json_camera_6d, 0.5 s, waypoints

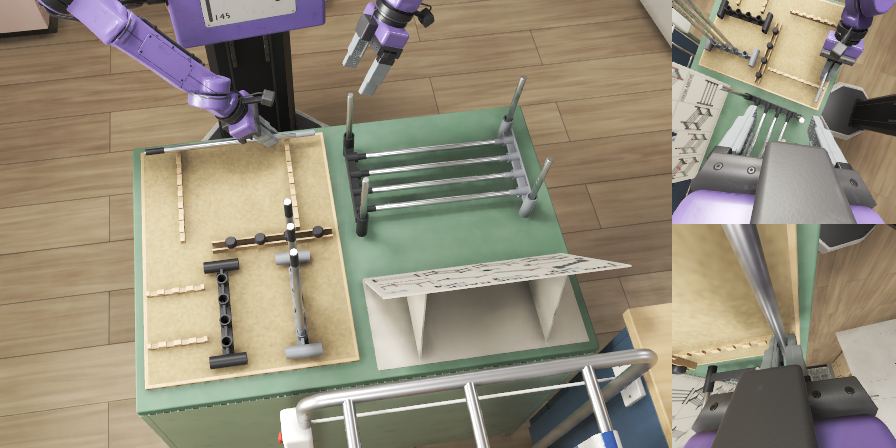R -144 -191 1584, 50 33 80, -15 -87 46, 11. L 44 -278 1346, -41 68 61, -34 -73 59, 74. Base. Camera 1357, 1 -47 -88
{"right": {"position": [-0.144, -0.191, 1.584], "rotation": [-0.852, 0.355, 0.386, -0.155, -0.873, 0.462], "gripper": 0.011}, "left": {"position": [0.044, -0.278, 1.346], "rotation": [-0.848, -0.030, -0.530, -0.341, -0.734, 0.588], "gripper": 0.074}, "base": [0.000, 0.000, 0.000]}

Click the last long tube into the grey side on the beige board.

{"right": {"position": [-0.163, -0.185, 1.518], "rotation": [-0.756, 0.651, -0.067, -0.575, -0.612, 0.543], "gripper": 0.000}, "left": {"position": [0.044, -0.278, 1.346], "rotation": [-0.848, -0.030, -0.530, -0.341, -0.733, 0.588], "gripper": 0.074}, "base": [0.000, 0.000, 0.000]}
